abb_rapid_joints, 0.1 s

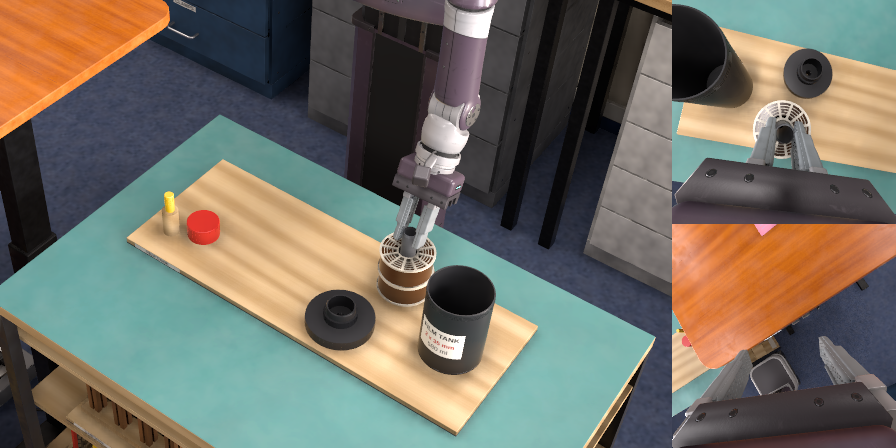R joints 70 1 25 122 46 28 92, 238 -462 1184, 38 -6 -92, -37 -92 -9, 94. L joints 30 31 55 90 147 21 5, 408 337 956, 40 1 -91, 3 -100 0, 24. Torso joints 893. Base. Camera 1538 908 2212, -60 -38 -70, -57 82 5
T_ROB_R: MoveAbsJ [70.5,1.1,24.9,122.2,46.0,28.2,92.1], vmax, fine, tool0;
T_ROB_R: g_MoveTo 94.0;
T_ROB_L: MoveAbsJ [29.6,31.3,54.7,90.2,147.1,20.6,5.2], vmax, fine, tool0;
T_ROB_L: g_MoveTo 23.9;
Set_torso [893.2];
Set_base [0.0,0.0,0.0];

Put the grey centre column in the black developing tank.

T_ROB_R: MoveAbsJ [70.5,1.1,25.0,122.2,46.0,28.2,92.0], vmax, fine, tool0;
T_ROB_L: MoveAbsJ [29.8,30.6,54.4,91.0,146.5,20.5,5.7], vmax, fine, tool0;
T_ROB_L: g_MoveTo 13.1;
